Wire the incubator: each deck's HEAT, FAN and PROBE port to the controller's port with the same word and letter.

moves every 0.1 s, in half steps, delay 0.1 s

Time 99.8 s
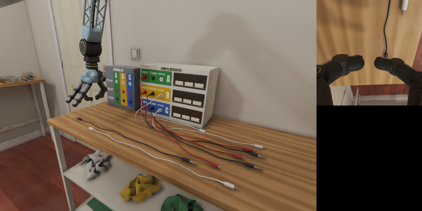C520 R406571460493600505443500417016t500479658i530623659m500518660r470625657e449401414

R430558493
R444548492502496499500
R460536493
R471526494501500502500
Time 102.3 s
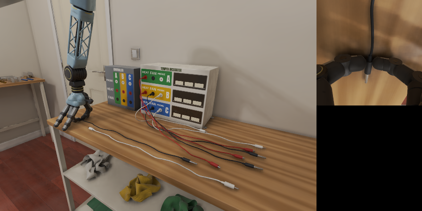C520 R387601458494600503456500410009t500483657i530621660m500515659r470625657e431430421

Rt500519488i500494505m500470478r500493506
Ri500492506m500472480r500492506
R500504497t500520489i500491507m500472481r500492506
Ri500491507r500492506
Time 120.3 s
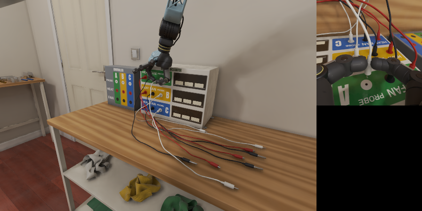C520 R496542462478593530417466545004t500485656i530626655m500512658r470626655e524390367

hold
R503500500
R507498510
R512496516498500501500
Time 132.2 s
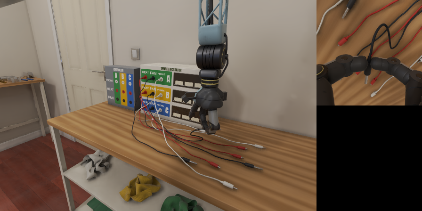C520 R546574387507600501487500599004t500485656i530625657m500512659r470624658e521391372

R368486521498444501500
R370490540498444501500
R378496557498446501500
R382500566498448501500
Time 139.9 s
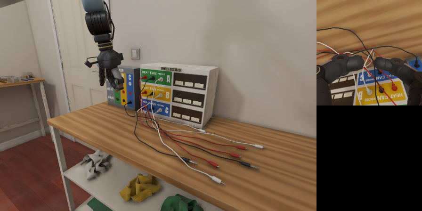C520 R454545428516598512442499582016t500479658i530622659m500518660r470624658e425365397

R617500429497536502500
R617500432497536502500
R614500432498534504500
R612500433498534504500
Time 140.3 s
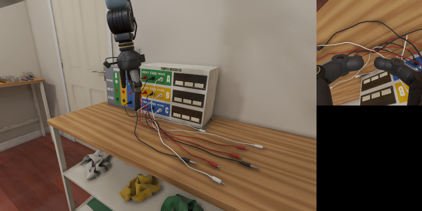C520 R478545413516599506465500594016t500479658i530622659m500518660r470624658e448364396

R612500433500534503500
R611498434500534503500
R608498437500532503500
R609500438500532503500
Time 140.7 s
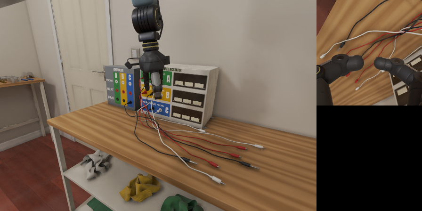C520 R502545399514599502489500599016t500479658i530622659m500518660r470624658e472363388

R608500437498530504500
R608500437500530503500
R611500434501530504500
R614506435501530504500
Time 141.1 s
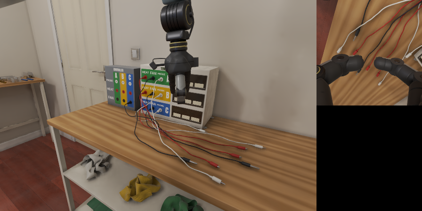C520 R525545386511599498512500599016t500479658i530622659m500518660r470624658e494364376

R617516442501528502500e587526440
R616538455501526502500e582546459
R609564478501526502500e582574476
R600586497501522502500e578594491
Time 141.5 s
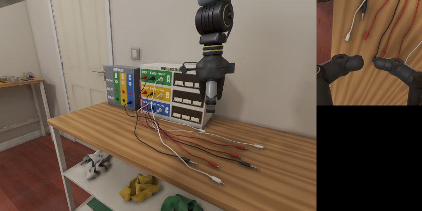C520 R549549374508600497532500595016t500479658i530622659m500518660r470624658e513369363

R592598509501516502500
R582600513500510500500
R576596508
R567586500
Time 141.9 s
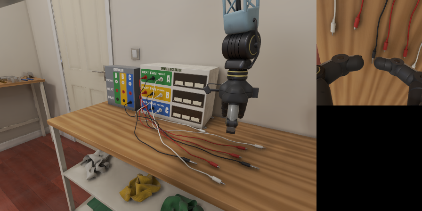C520 R569568375506600496544501590016t500479658i530622659m500518660r470624658e528390362

R556570491
R542554486503500498500
R531540484
R520526487
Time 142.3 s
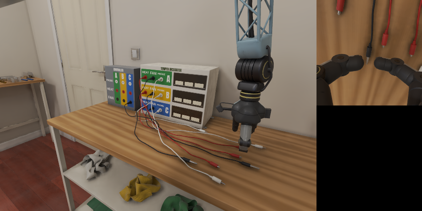C520 R581584373506600496544501590016t500479658i530622659m500518660r470624658e537407360

R510512493
hold
hold
hold
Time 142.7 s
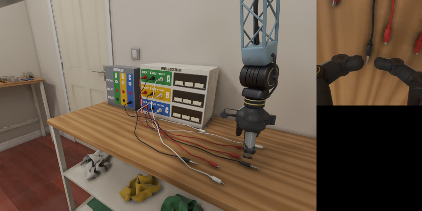C520 R584587371506600497544500590016t500479658i530622659m500518660r470624658e539411358

R498522501500502500500
R497542502
R494552502500502500500
R497544502
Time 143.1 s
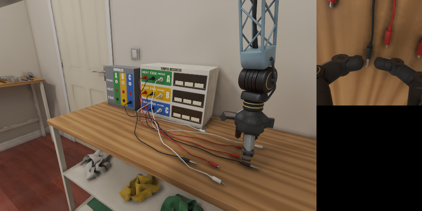C520 R583592372506600497545500589016t500479658i530622659m500518660r470624658e540415358

R497536500
R500524503
R507514512
R516504525
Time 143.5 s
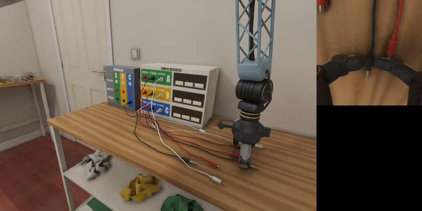C520 R583599372506600497546500589016t500479658i530622659m500518660r470624658e540422359

R520502533
R520502533
R512504519
R502504503
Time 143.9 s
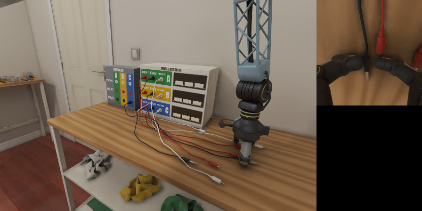C520 R586600378506600497545500589016t500479658i530622659m500518660r470624658e539425361

R498508497
R499510498i500504496
R500508500i500503497
Ri500503497
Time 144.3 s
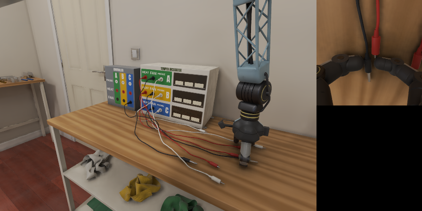C520 R587601378507600497546500589016t500479658i530623658m500518660r470624658e540426361

Ri500504496
Rt500500501m500501501
hold
R499502498498494501500i500505495
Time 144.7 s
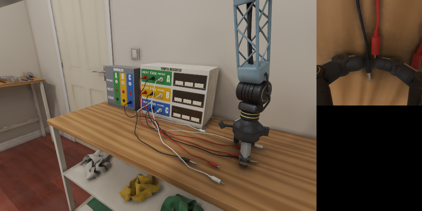C520 R587601378507600497545499589016t500479657i530624658m500518659r470624658e540426361

R496498498498486501500i500505494
R493498498500482500500t500500501i500504496
R490500500500482500500i500502498m500501501
R493504500500482500500i500500499
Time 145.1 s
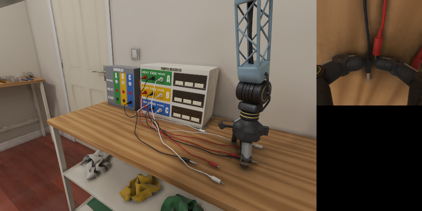C520 R586601378507600498537500593016t500479658i530625657m500519660r470624658e540426360

R497506502499482498500i500501499
R500506500i500502498
R500506500500496500500i500502498
Ri500502498
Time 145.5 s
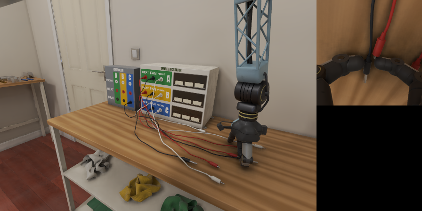C520 R585601378508600498528500596015t500480658i530623658m500518660r470624658e541425360

Ri500503498
Rt500501500i500502498m500499500
Rt500504500m500495500
hold
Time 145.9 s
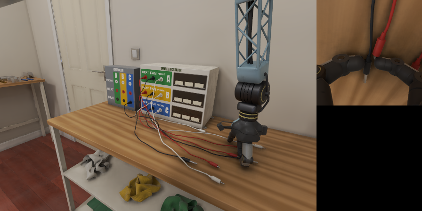C520 R585601378507600498527500596015t500480658i530625657m500518660r470624658e541425359

R499506498
Rt500499500m500500501
Rt500506497i500496503m500488494r500499501
Rt500514492i500493506m500477485r500496504
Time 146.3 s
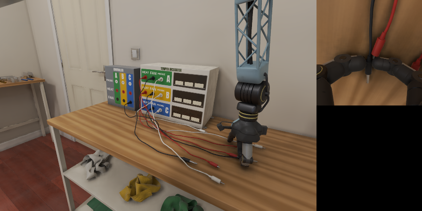C520 R585602378507600498527500596009t500482657i530625657m500515659r470624658e541425359

Rt500519487i500493506m500470477r500492507
Ri500492506m500472479r500491507
Rt500520488m500470479r500492506
R500506497i500492506r500492506
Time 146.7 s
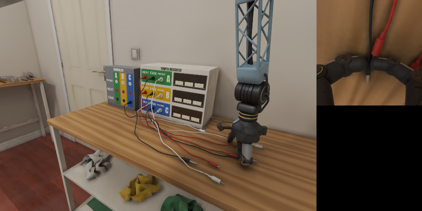C520 R585602378508600499527499596004t500485656i530622659m500512658r470618663e541426359

Ri500492506r500492506
hold
R499498498
R498488497i500492506r500492505
